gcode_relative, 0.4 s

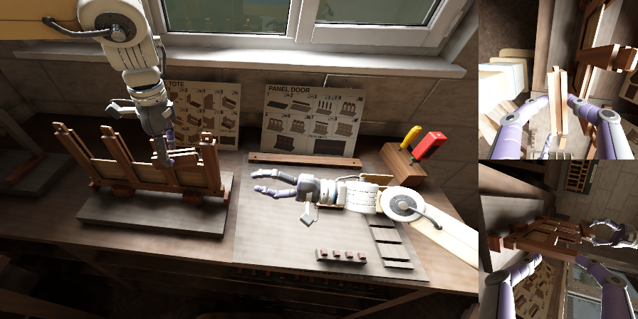R 415 -52 253, 26 96 -12, -14 16 98, 50, tips 0 -33 146, 0 33 147. L 436 157 335, 2 -1 -100, 100 9 2, 19, tips 0 17 145, 0 -19 146. Base. Head 0 46. Camera 97 -2 669, 69 0 -72, 0 -100 0

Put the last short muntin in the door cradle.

T1 G91 G1 X23.9 Y-87.8 Z-47.0 A-13.8 B-13.9 C22.7 S50.0
T2 G91 G1 X24.5 Y91.5 Z47.8 A3.6 B-7.7 C-7.4 S4.8
